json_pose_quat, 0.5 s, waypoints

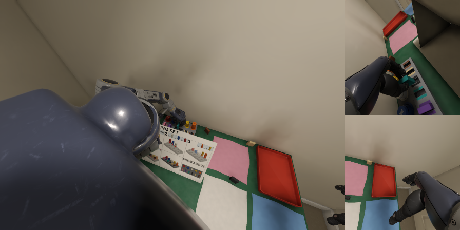R 461 -239 376, 0 0 -100, 100 0 0, 96, tips 15 -12 123, 21 106 124, 4 106 125, -13 107 122, -28 104 102. L 392 388 114, 2 1 -100, -50 86 0, 9, tips 15 -34 124, 24 -58 126, 6 -58 125, -10 -42 56, -22 -42 51. Base. Head 52 52. Camera 79 60 803, 38 48 -79, 79 -62 0
{"right": {"position": [0.461, -0.239, 0.376], "rotation": [0.001, -0.707, -0.707, 0.001], "gripper": 0.096, "thumb": [0.015, -0.012, 0.123], "index": [0.021, 0.106, 0.124], "middle": [0.004, 0.106, 0.125], "ring": [-0.013, 0.107, 0.122], "little": [-0.028, 0.104, 0.102]}, "left": {"position": [0.392, 0.388, 0.114], "rotation": [0.011, -0.260, 0.966, 0.001], "gripper": 0.009, "thumb": [0.015, -0.034, 0.124], "index": [0.024, -0.058, 0.126], "middle": [0.006, -0.058, 0.125], "ring": [-0.010, -0.042, 0.056], "little": [-0.022, -0.042, 0.051]}, "base": [0.000, 0.000, 0.000], "head": [0.906, 0.909]}

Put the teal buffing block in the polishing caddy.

{"right": {"position": [0.461, -0.240, 0.376], "rotation": [0.001, -0.707, -0.707, 0.000]}, "left": {"position": [0.377, 0.411, 0.114], "rotation": [0.011, -0.257, 0.966, 0.001], "gripper": 0.000, "thumb": [0.017, -0.048, 0.120], "index": [0.023, -0.051, 0.123], "middle": [0.005, -0.052, 0.122], "little": [-0.021, -0.041, 0.052]}}
